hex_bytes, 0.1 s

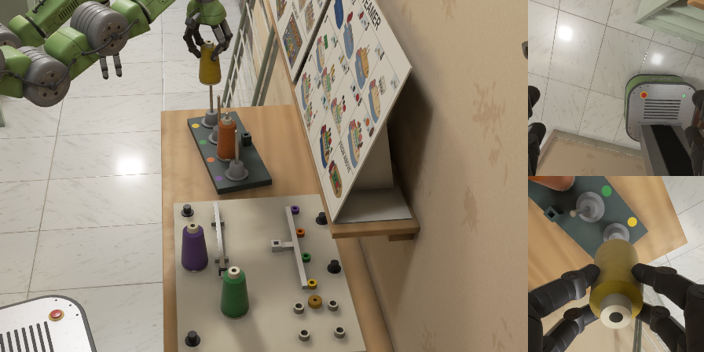R -125 905 1677, 4 100 6, -92 1 38, 25, tips 19 -20 146, 18 21 146, -18 20 145, -18 -19 145. L -423 1017 1824, 0 100 0, 38 0 -92, 126, tips 18 74 147, 18 -74 147, -18 -74 147, -18 74 147. Base. Camera 1144, 1 61 79, 100 -1 0

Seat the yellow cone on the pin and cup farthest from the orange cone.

8087FD878800800800EC5800800800800800800800800800800800800800800800800800800000800800800800800800800800800800800800800800800
